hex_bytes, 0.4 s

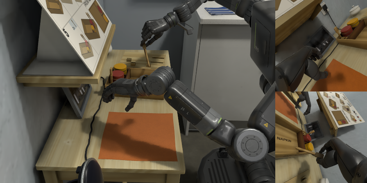R 31 483 1171, -59 81 6, -62 -40 -67, 8, tips 15 31 124, 15 61 126, 7 45 62, -10 43 56, -22 42 51. L -65 552 803, -29 94 18, 80 34 -50, 55, tips 15 -12 124, 21 -82 125, 4 -82 125, -12 -83 122, -27 -85 109. Base. Camera 641, 0 53 85, 100 0 0

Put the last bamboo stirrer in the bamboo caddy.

939A968056F164050CFFF8008008008008008008008008008008008008008008007FD8037FF8008008006CB800800800800800800800800800800800800800800800800800800
